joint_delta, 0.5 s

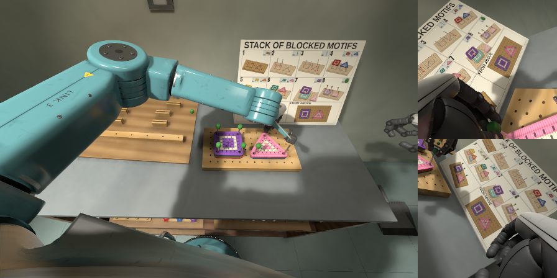R joints 79 71 -76 70 123 -56 -60, 556 -452 122, 8 9 -99, 71 69 12, 9, tips 18 30 107, 18 64 107, 7 43 74. L joints 95 5 -103 89 41 -61 79, 543 -96 96, 11 -5 -99, -91 40 -13, 8, tips 14 -34 125, 24 -58 127, 6 -55 125. Torso joints 256. Base. Head 14 55. Camera 158 18 520, 56 14 -82, 24 -97 0

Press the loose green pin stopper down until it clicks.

R500500500500500500500501t500500500i500500500m500500500 L501498502487508507489492t502488496i498507497m500504499 B500500500 E500500
